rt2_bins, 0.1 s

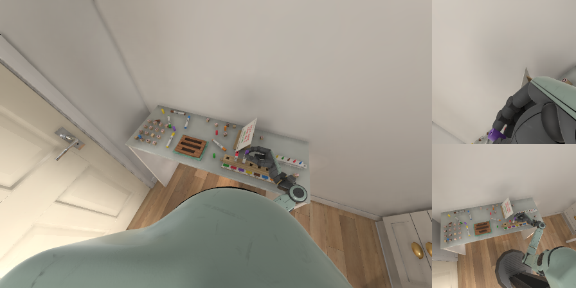R 492 -56 139, 10 100 0, 99 -10 -2, 9, tips 19 40 149, 31 68 150, 8 68 150, -13 52 68. Base. Head 13 55. Camera 100 17 747, 55 13 -82, 23 -97 0

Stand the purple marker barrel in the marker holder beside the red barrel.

0 128 128 127 128 128 128 255 128 128 128 128 128 128 128 128 128 128 128 128 128 128 128 128 128
